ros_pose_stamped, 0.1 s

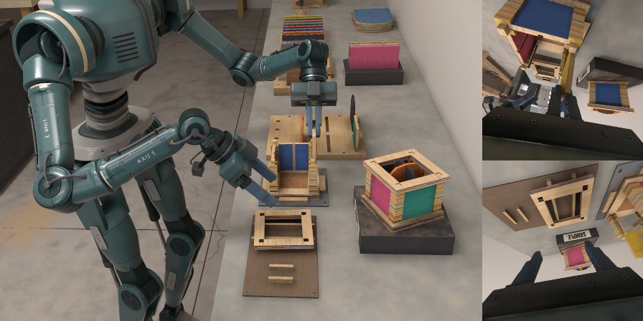R 553 -197 131, 63 28 -73, -40 92 0, 82. L 565 44 143, 25 -66 -71, 94 35 0, 7. Base. Camera 945 -1049 758, -41 76 -51, 90 44 -6
right_pose: {position: {x: 0.5534, y: -0.1966, z: 0.1305}, orientation: {x: -0.189, y: 0.910, z: 0.077, w: 0.361}}
right_gripper: {position: 0.0820}
left_pose: {position: {x: 0.5649, y: 0.0437, z: 0.1431}, orientation: {x: 0.527, y: 0.758, z: -0.219, w: 0.315}}
left_gripper: {position: 0.0073}
base: {forward: 0.0000, left: 0.0000, turn_left: 0.000}

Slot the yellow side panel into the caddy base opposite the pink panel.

right_pose: {position: {x: 0.5535, y: -0.1967, z: 0.1308}, orientation: {x: -0.189, y: 0.910, z: 0.077, w: 0.362}}
left_pose: {position: {x: 0.5649, y: 0.0437, z: 0.1393}, orientation: {x: 0.527, y: 0.758, z: -0.219, w: 0.315}}
left_gripper: {position: 0.0003}
base: {forward: 0.0000, left: -0.0002, turn_left: 0.000}
